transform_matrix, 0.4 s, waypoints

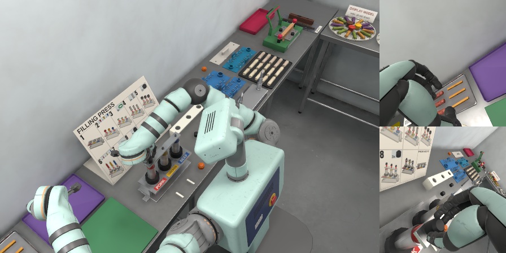R 406 56 231, 1 -3 -100, 23 -97 3, 21, tips 12 23 104, 20 56 105, 5 57 105. L 452 440 334, 0 0 -100, -97 -26 0, 21, tips 14 -16 90, 14 -62 92, 5 -37 63. Base. Camera -123 524 1181, 39 -54 -75, -81 -59 0
right matrix: 0.974 0.225 0.014 0.406 0.226 -0.974 -0.028 0.056 0.007 0.030 -1.000 0.231; gripper: 0.021; thumb: 0.012 0.023 0.104; index: 0.020 0.056 0.105; middle: 0.005 0.057 0.105
left matrix: 0.260 -0.966 0.002 0.452 -0.966 -0.260 -0.001 0.440 0.001 -0.001 -1.000 0.334; gripper: 0.021; thumb: 0.014 -0.016 0.090; index: 0.014 -0.062 0.092; middle: 0.005 -0.037 0.063
base: 0.000 0.000 0.000

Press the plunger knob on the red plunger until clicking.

right matrix: 0.974 0.225 0.011 0.406 0.226 -0.973 -0.039 0.056 0.002 0.041 -0.999 0.246; gripper: 0.027; thumb: 0.012 0.020 0.104; index: 0.020 0.058 0.105; middle: 0.005 0.058 0.105
left matrix: 0.260 -0.966 0.003 0.452 -0.966 -0.260 0.000 0.440 0.001 -0.003 -1.000 0.334; thumb: 0.014 -0.016 0.091
